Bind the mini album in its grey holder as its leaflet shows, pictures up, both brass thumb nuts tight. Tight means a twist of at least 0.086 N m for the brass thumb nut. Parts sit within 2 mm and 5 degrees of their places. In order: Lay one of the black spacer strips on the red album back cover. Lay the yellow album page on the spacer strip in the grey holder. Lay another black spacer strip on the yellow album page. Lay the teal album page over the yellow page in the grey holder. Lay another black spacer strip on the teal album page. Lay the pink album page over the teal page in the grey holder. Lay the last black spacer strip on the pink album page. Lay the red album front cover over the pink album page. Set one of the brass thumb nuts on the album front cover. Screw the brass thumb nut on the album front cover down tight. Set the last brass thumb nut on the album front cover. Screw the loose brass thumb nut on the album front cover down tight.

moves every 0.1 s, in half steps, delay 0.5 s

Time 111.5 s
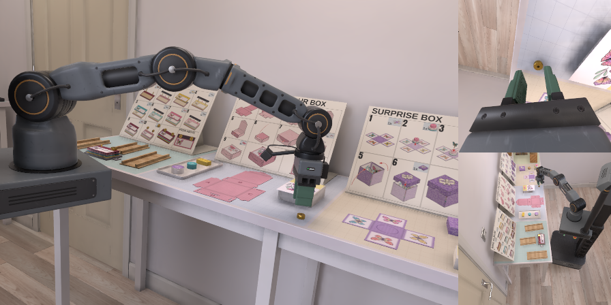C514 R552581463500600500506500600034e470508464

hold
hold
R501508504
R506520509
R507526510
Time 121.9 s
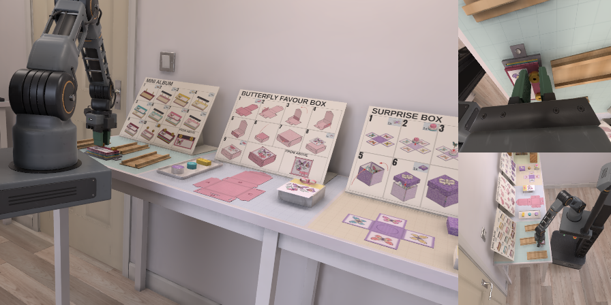C514 R390584577500600500560500580019e393472519

hold
R500502500501496499510
R500502500500486500509
R500502500500448500500
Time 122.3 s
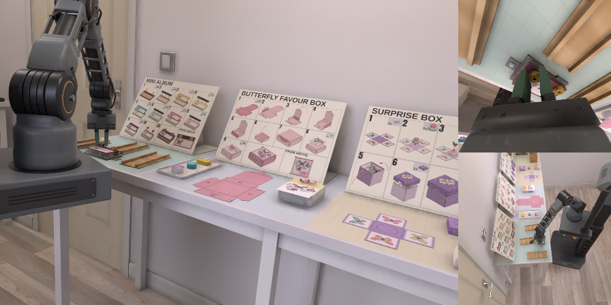C514 R390584577500600500595500530019e393472519

R500502500500408500500
R500502500500388500500
R500500500500386500500
R500500500500386500500
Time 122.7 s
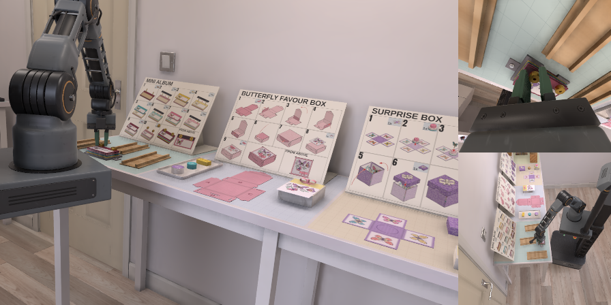C514 R390584577500600500597500526019e393472519

R500500500499386501500
R501500499499386501500
R501500499499386501500
R500500500500386500500
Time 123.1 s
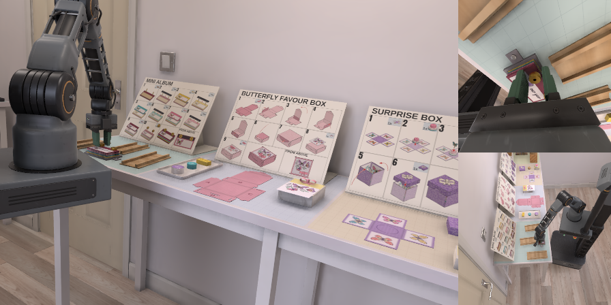C514 R390584577500600500568500573028e393473519

R500500500500386500500
R500500500499386501500
R500498500499386501500
R500500500500386500500
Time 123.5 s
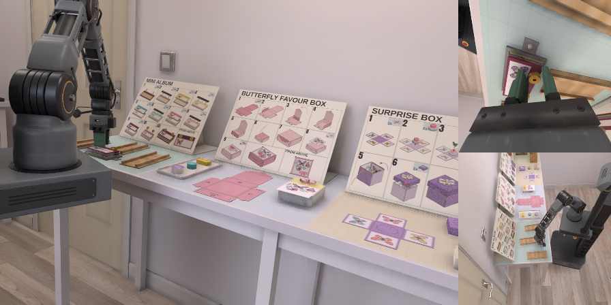C514 R390585577500600500492500600028e393473520

R500500500500386500500
R500500500500386500500
R500500500499386501500
R501500499499386501500
